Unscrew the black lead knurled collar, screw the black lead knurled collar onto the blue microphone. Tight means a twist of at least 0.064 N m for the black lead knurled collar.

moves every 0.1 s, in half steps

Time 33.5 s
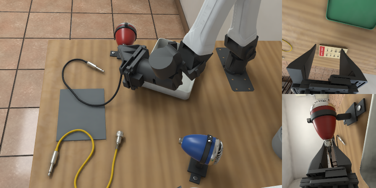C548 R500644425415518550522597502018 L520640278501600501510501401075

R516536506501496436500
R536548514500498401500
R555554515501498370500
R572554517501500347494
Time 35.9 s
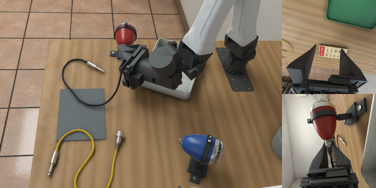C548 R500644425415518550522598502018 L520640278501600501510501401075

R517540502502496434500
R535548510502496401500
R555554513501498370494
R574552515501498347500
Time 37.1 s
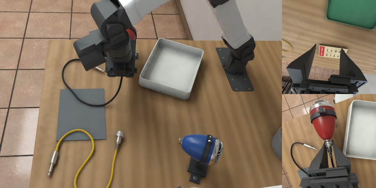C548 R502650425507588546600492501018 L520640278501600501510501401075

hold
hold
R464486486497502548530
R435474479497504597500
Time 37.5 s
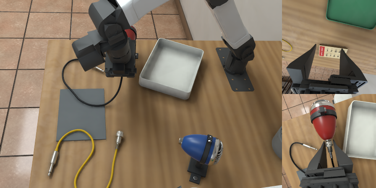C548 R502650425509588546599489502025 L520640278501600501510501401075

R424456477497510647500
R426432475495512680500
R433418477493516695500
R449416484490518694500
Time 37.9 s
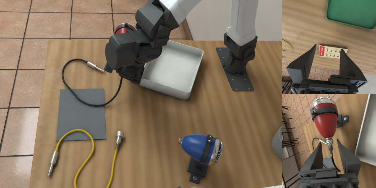C548 R499647423451573547583555502048 L520640278501600501510501401075

R469420491490518676500
R486424495490516653500
R496434499494512625500
R502450501495510598500
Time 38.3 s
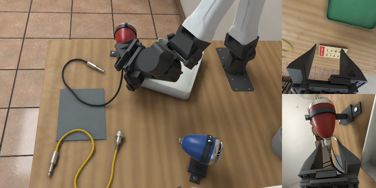C548 R499644424419532548538593501048 L520640278501600501510501401075

R505476503501506564500
R507506504505502528466
R505518503505498495500
R502524501501496469500
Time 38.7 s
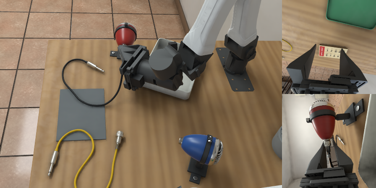C548 R500645425416519550524597503025 L520640278501600501510501401075

R516534506500496434500
R538548513502496399500
R555554515502498368500
R573552519501498345494
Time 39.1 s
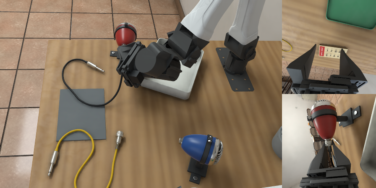C548 R499646424426545549553585503018 L520640278501600501510501401075

R582544517500498325500
R590528515498498315500
R585516510499498319500
R571504505494498335500
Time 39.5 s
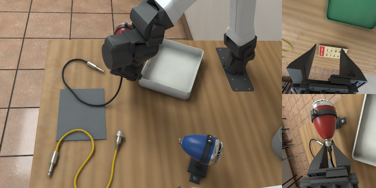C548 R500649424472584547595530502018 L520640278501600501510501401075

R544502502
R510500498495500429530
R473490490498502507500
R440478482498506577500
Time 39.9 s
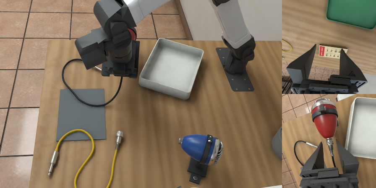C548 R500650424501589545600498502048 L520640278501600501510501401075

R436464483499510630500
R438442482497514670500
R446420480493514689500
R453412485490516692500
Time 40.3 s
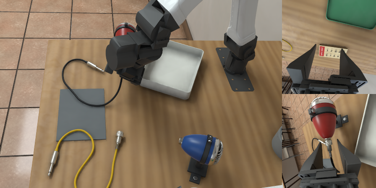C548 R499647423451573547583555502048 L520640278501600501510501401075

R467416492490516676500
R483424496490516653500
R491436498493512623500
R500450500497510597500
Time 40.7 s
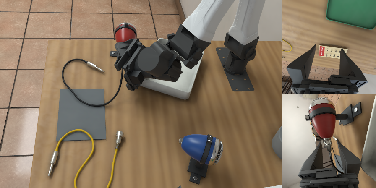C548 R499644424419532549537593501048 L520640278501600501510501401075

R504476499501506562500
R509506502507502527466
R507518502505498495500
R504524501503496468500
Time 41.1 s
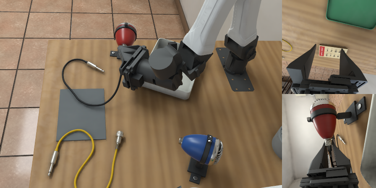C548 R500644424415518550522597502018 L520640278501600501510501401075

R518540508502496432500
R539548515502498399500
R556554517500498368494
R573552521501500345500
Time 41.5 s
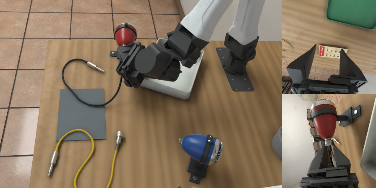C548 R499646424423540549547588502018 L520640278501600501510501401075

R585542518500498327500
R592526514498498317500
R587514511499498319500
R574502507496498334500
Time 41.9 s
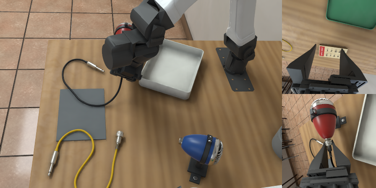C548 R500649424472584546595531502018 L520640278501600501510501401075

R546500501496500375500
R518498498497500420500
R507496496
R501496496
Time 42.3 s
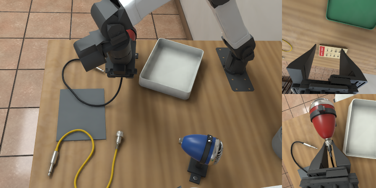C548 R502650424508589546600491501018 L520640278501600501510501401075

hold
hold
R466484488499502548530
R438472482499504597500
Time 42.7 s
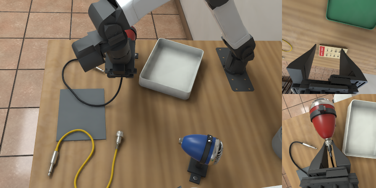C548 R502650424507589546600492501029 L520640278501600501510501401075

R425456481500510648500
R425434479496512682500
R433420479491516696500
R449418486488518694500
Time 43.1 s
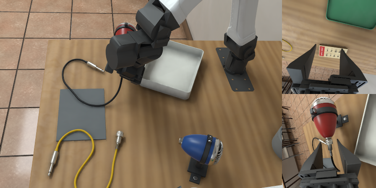C548 R500647423458578547589546503048 L520640278501600501510501401075

R468420494490518676500
R483426498490516653500
R494436499494512625500
R502450500495508598500
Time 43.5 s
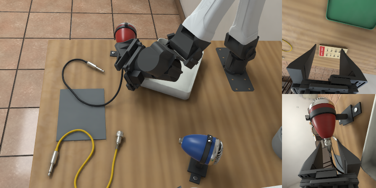C548 R500645424421537549543590501048 L520640278501600501510501401075

R504476501501506564500
R507506502505502528466
R503518503505500497500
R502524501503496468500
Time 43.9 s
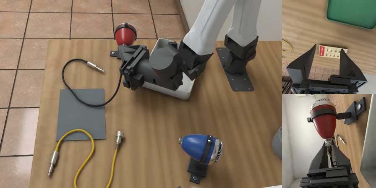C548 R500644424416519550523597502019 L520640278501600501510501401075

R518540508502496432500
R539548515502496399500
R556552517502498368494
R573552519501498345500
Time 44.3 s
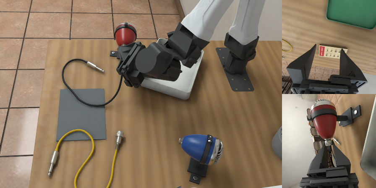C548 R499646424425545549553585502018 L520640278501600501510501401075

R585542518500498325500
R590526515500498315500
R585514512499498319500
R572502507496498334500
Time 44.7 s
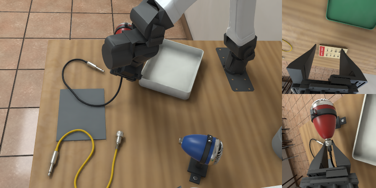C548 R500649424472584547595530502018 L520640278501600501510501401075

R542502504496498375500
R510500498497500429530
R473490490498502507500
R440478484499506579500
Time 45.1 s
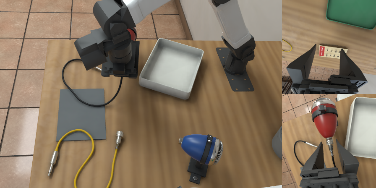C548 R501650424502589546600496502042 L520640278501600501510501401075

R436464485499510630500
R438440482497514670500
R443420479493514689500
R453412483490516692500
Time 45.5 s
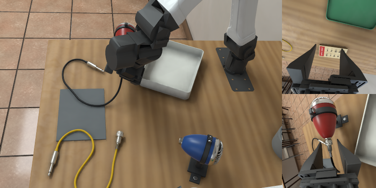C548 R499647423451573547584555502048 L520640278501600501510501401075

R467418492490516676500
R483426498490516653500
R494438499494512625500
R502452501495508598500
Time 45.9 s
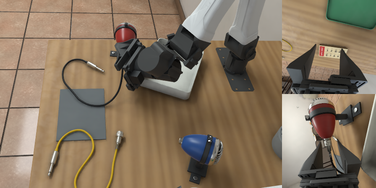C548 R499644424419532549537593501048 L520640278501600501510501401075

R507476502501506562500
R509504504505502528466
R505514503505500495500
R502522500503496468500
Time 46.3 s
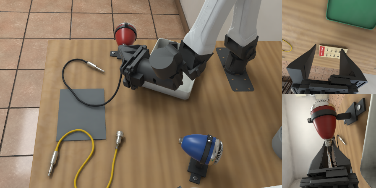C548 R500644425416518550523597502018 L520640278501600501510501401075

R518542506502496432500
R536550512502496399500
R553554516502496368494
R570552518500498343500
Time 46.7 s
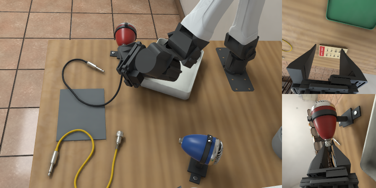C548 R499646424426545550553585502018 L520640278501600501510501401075

R582542515500496323500
R587528511497496313500
R584516508497498320500
R571504503495498337500
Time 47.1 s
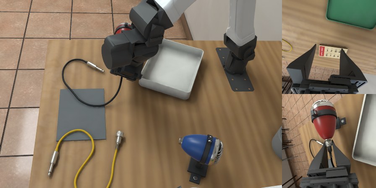C548 R500649424473584547595530502018 L520640278501600501510501401075

R543504500495500378500
R515504494495500421500
R504502493495500456500
hold
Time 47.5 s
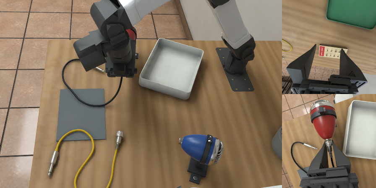C548 R502650424508588546599490502018 L520640278501600501510501401075

R498500492
hold
R494500491496500501530
R474494486496502534500
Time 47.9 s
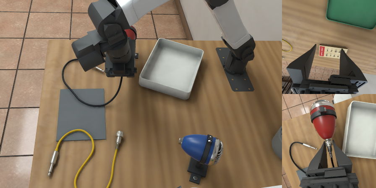C548 R502650424509588546599489502033 L520640278501600501510501401075

R443486479498504583500
R430470476498508632500
R428444477497512672500
R433424477492514692500
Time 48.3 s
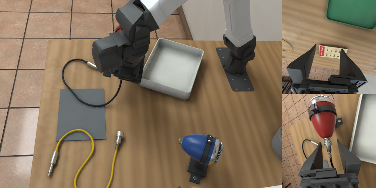C548 R501650423480586548598522502048 L520640278501600501510501401075

R444414483489518696500
R461416491489518682500
R478420495490516661500
R490432500494514633500
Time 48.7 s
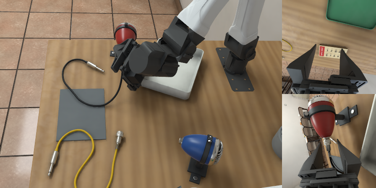C548 R499646423428550548558582502048 L520640278501600501510501401075

R499444502495510606500
R503466503499508572500
R507496504505504538462
R507504504506502517500
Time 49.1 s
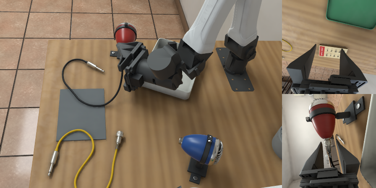C548 R500645424416519550524597502033 L520640278501600501510501401075

R504502501504500509500
R504500499
hold
R503516497502498483500
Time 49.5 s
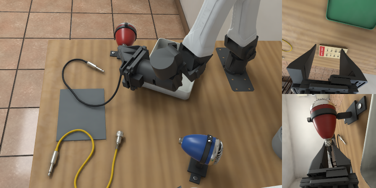C548 R500644424415516550520598502018 L520640278501600501510501401075

R507530496500496459500
R518540500501496430500
R535544502501496403500
R552548504500498376500
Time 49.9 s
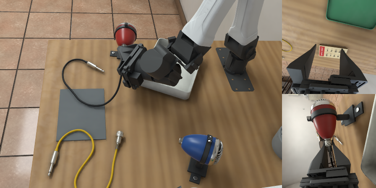C548 R499645424419530550536593502018 L520640278501600501510501401075

R569550504501498354500
R581542501498498334500
R588530499497496321500
R585516493496496324500
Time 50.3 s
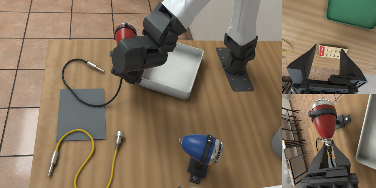C548 R499648423449571549582557502018 L520640278501600501510501401075

R576504490492496333500
R556498484489498365500
R532498478488498402500
R517496467490500443500
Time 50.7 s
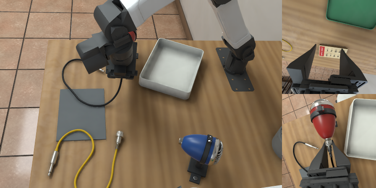C548 R502650424506588548600492501018 L520640278501600501510501401075

R505496455491500480500
R500494451491500498500
R498494451
hold
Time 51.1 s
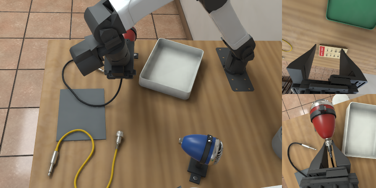C548 R502650423513587548599485501018 L520640278501600501510501401075

hold
R462486464490500558530
R434474475490502608500
R424458477489506657500
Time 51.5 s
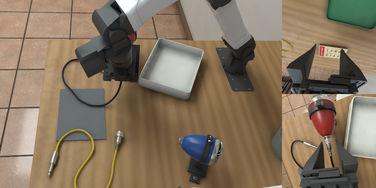C548 R502651422498588548600501502048 L520640278501600501510501401075

R427434489490512686500
R430424493489516696500
R446422489490518692500
R465426490491516673500
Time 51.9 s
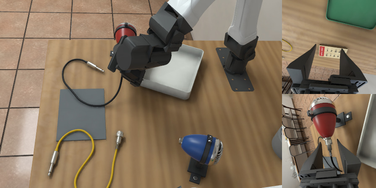C548 R500647423438563547572569501048 L520640278501600501510501401075

R480426495492514652500
R492436500493512623500
R500448502497510597500
R502474501501506562500
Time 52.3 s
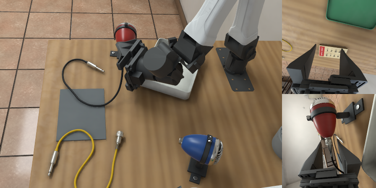C548 R500644424417525549529596501048 L520640278501600501510501401075

R507502502505502530462
R507504502505500513500
hold
hold
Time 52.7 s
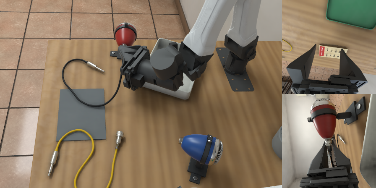C548 R500644424415517550521598502018 L520640278501600501510501401075

hold
hold
R504508499503500495500
R505520497502498477500
R510534498501496452500
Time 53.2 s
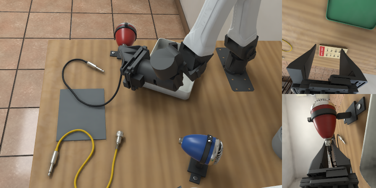C548 R500644424415518550522597502018 L520640278501600501510501401075

R525542500501496421500
R542548502500498393500
R558552502502498368500
R573550503501498345500
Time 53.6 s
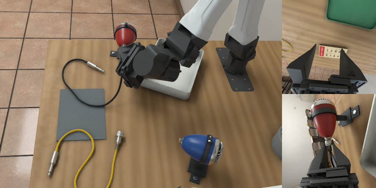C548 R499646422427548549556583502018 L520640278501600501510501401075

R581540503497498330500
R590530513501498319500
R587522518501498321500
R578512516498498334500
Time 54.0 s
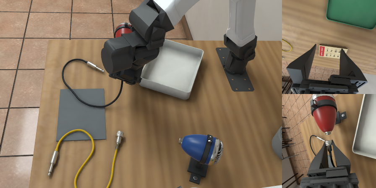C548 R500648420472584545595531502018 L520640278501600501510501401075

R555510507496498369500
R533508500
R522506488499500447500
R516504482500500475500
